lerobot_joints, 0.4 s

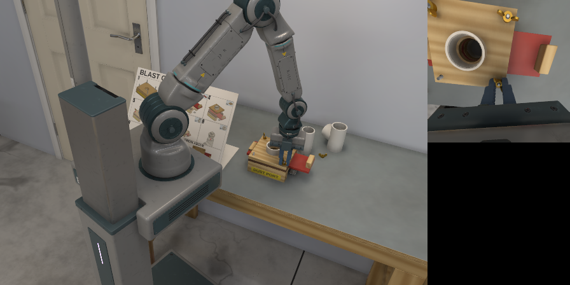R joints 24 38 -4 124 8 18 -62, 422 -194 83, 1 -1 -100, 45 -89 1, 12. Torso joints 597. Base. Camera -551 -699 944, 61 52 -59, 66 -75 2
{"j1.pos": 24.3, "j2.pos": 37.6, "j3.pos": -4.4, "j4.pos": 123.8, "j5.pos": 8.0, "j6.pos": 18.5, "j7.pos": -62.1, "grip.pos": 11, "t1.pos": 596.6, "forward.pos": 0.0, "left.pos": 0.0, "turn_left.pos": 0.0}

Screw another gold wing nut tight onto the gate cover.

{"j1.pos": 24.1, "j2.pos": 37.7, "j3.pos": -4.7, "j4.pos": 123.6, "j5.pos": 8.5, "j6.pos": 18.8, "j7.pos": -61.1, "grip.pos": 31, "t1.pos": 596.6, "forward.pos": 0.0, "left.pos": 0.0, "turn_left.pos": 0.0}
